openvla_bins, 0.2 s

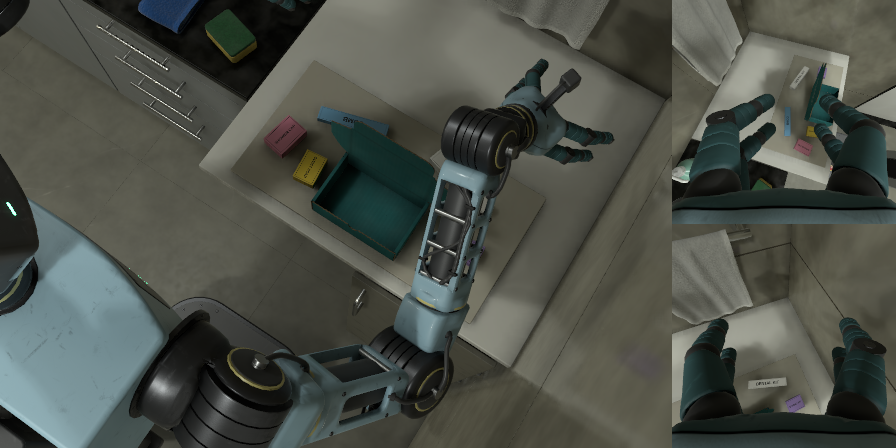R 308 -154 911, 66 -27 70, 57 78 -24, 112, tips 19 -66 131, 19 66 131, -19 66 131, -19 -66 131. L -44 -357 950, 71 40 58, -29 92 -28, 46, tips 19 44 131, 19 -17 132, -19 -17 132, -19 44 131. Base. Camera 2045, 0 -29 -96

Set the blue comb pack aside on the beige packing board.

128 129 127 128 128 128 255 128 128 128 128 128 128 128 128 128 128 128 128 128 129 127 128 128 128 105 128 128 128 128 128 128 128 128 128 128 128 128 144 129 126
